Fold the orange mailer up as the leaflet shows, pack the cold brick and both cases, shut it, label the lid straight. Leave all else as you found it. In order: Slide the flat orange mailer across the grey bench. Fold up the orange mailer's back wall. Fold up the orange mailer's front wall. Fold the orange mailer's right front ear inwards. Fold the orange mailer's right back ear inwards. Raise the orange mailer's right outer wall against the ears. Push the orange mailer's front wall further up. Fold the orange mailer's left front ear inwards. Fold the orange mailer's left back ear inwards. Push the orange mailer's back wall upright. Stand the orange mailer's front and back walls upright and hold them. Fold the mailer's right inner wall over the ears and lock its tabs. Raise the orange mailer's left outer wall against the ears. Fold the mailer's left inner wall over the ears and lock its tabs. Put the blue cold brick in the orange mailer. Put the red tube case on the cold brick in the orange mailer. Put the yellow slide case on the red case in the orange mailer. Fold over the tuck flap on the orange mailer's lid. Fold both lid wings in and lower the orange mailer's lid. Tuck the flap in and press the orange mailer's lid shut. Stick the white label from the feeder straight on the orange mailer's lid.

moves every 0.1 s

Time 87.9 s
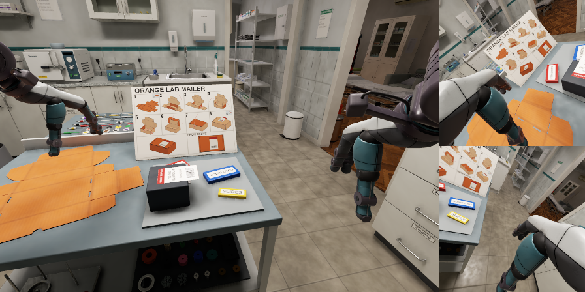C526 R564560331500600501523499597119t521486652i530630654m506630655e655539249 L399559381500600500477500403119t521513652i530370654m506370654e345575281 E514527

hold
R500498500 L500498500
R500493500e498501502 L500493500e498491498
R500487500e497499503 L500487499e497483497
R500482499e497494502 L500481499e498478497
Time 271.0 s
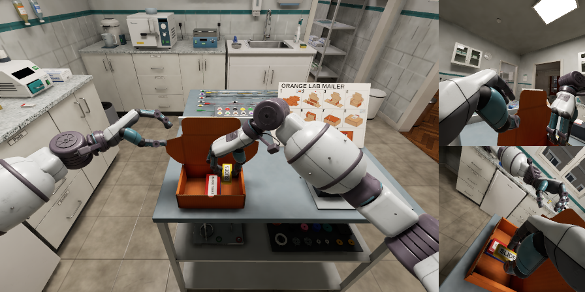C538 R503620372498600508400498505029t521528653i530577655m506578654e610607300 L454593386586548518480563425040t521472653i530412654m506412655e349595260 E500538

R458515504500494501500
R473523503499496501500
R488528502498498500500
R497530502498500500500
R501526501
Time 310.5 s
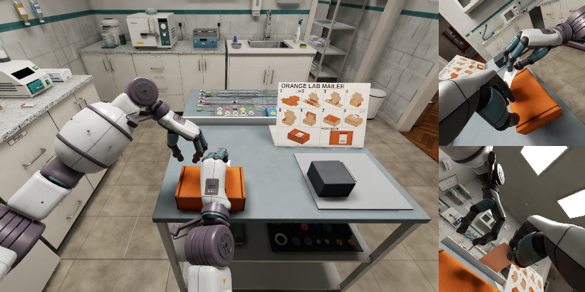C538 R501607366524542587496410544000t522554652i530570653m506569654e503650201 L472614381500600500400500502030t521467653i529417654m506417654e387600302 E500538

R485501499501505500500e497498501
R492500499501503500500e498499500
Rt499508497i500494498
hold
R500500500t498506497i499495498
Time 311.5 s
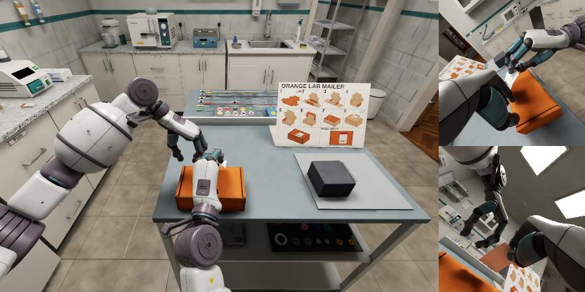C538 R498607366527541587497410544000t522554652i529570653m506569654e512655205 L472614381500600500400500502030t521467653i529417654m506417654e387600302 E500538

Re535513516
Re535511518
Re534509518
Re524506513
hold
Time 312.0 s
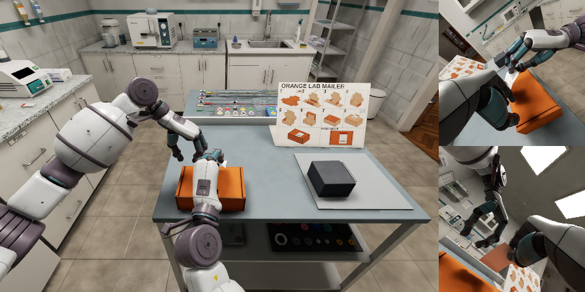C538 R498607366527541587497410543000t522554652i529570653m506569654e529660213 L472614381500600500400500502030t521467653i529417654m506417654e387600302 E500538

hold
hold
R501505499499501501500e506501501
R503509498499502502500e511502501
R504511498500502502500e514502501
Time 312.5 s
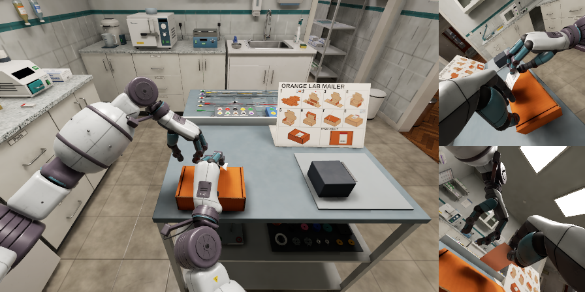C538 R499610365528542586500410544000t522554652i529570653m506569654e532660214 L472614381500600500400500502030t521467653i529417654m506417654e387600302 E500538

R503511499500502502500e514502502
R502510499500501502500e515502504
R501510499e515503504
R500511499e515503504 L502502500
R500510498499500500500e515502504 L504503501
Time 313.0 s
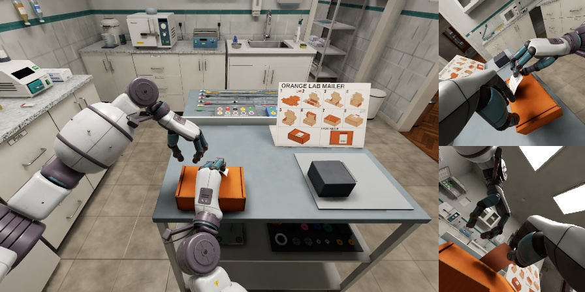C538 R499615364528543586502410544000t522554652i529570653m506569654e540661215 L473615381500600500400500502030t521467653i529417654m506417654e388600302 E500538

R500510496497500500500e513501503 L506504501
R500510494496500500500e512500501 L506505501
R500511493495500500500e511500500 L505506500
R500511493495500500500e511500501 L504504501
R500512494496500500500e511501501 L503503500
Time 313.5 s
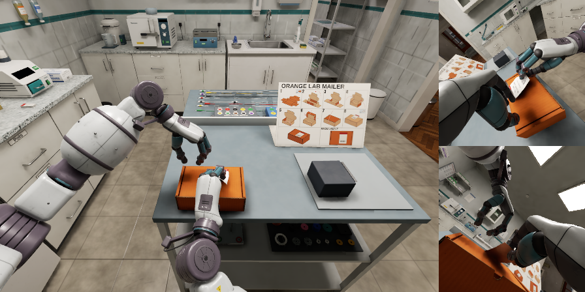C538 R500621361528549583502414551000t522554652i529570653m506569654e547662216 L476617382500600500400500502030t521467653i529417654m506417654e389602303 E500538

R500511494496500500500e511501502
R499507496e507500501 L500500500
hold
hold
hold
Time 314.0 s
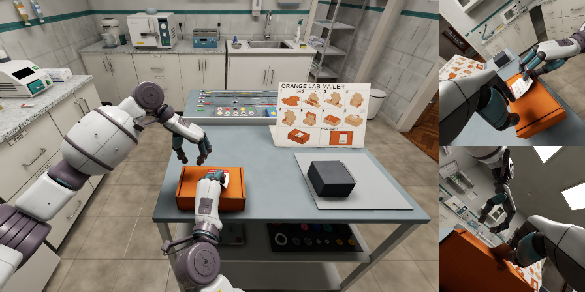C538 R499624360528551581502415553000t522554652i529570653m506569654e550662217 L476617382500600500400500502030t521467653i529417654m506417654e390602303 E500538

L520504500
L540507499
L550510499e527505513
L546510499
L532514499
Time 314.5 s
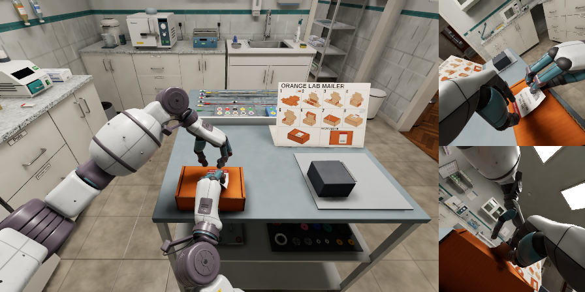C538 R499624360528551581502415553000t522554652i529570653m506569654e549662216 L493621382500600499400500502030t521467653i529417654m506417654e399604307 E500538

L519518499
L508522500
L503523499
L500516500
Rt497507497m500497499
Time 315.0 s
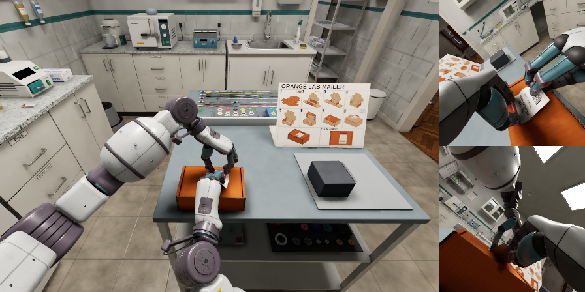C538 R499624360528551581502415553000t523553652i529570653m506568654e550662217 L499628382499600500400499502029t523467653i529417654m506417654e404607308 E500538

Rt497509496i500494498 Lt498501500i501499500
Rt497511496i500493498m500496498
R501499501t498509497i500494498m500497498 Lm500500501
R501498502496500500500t500503499i500498499m500499499e499500506 Lm500499501
R501496504493501500500t500499500i500501500m500501500e499500514 Lt499497500i500501500m500500501
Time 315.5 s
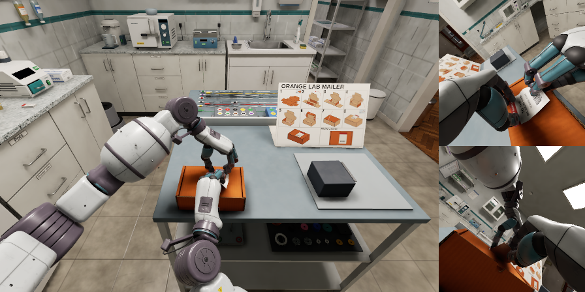C538 R499623361528554579502417556000t522553652i529570653m505569654e550662218 L499628382499600500400499502030t523467653i530417654m506417654e404607308 E500538

R501495505489501500500e501499523 Lt499493499i500503500m500501500
R501496506486500501500t500498500i500501500m500501500e504498530
R501497507484500501500i500501500m500502500e504497535
R501497507484500500500t499496500i500503500m500503500e502496539 Lt499495499
R501497507483500500500t499488500i500508500m500507500e500494541 Lt499496500i500501500
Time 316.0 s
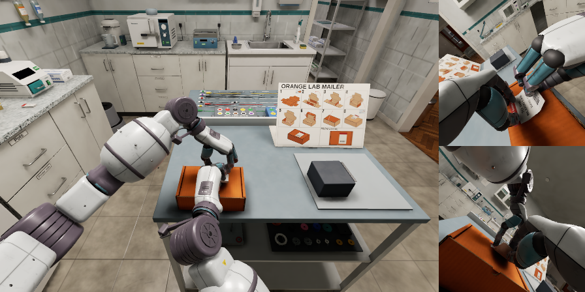C538 R500622362528572563503434575002t523550652i529573654m505572654e551661234 L499628382499600500400499502028t522466653i530419654m506417654e404607308 E500538

R501498506483500501500t498481501i500512501m500509501e500493541 Lt499497500
R500498505484500501500t497479500i500511501m500509501e501491540 Lt499498500i499500500
R500499503486500500500t497483500e503491536
R501498499489500500500t496488500i500501500e503492528 Lt499499500i500499500
R500498494491500501500e502494518 Lm500499500
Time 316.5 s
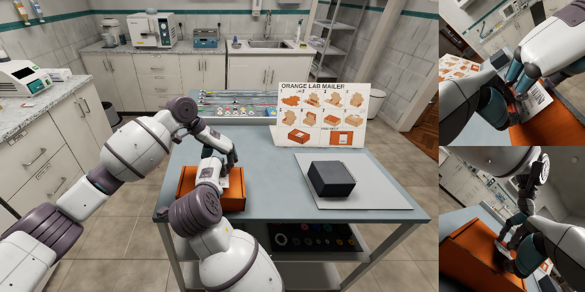C538 R500623362527586544503454589033t523530652i529585654m505582655e553657252 L499628381499600499400499502026t524465653i530419654m506418654e404607307 E500538

R500497489494500501500t495493500i500498500e499497508 Lt498500500
R500497488496500500500t497498500i500498500
R500500489497500500500t501506500
R499501492497500500500t502508501
R500501496
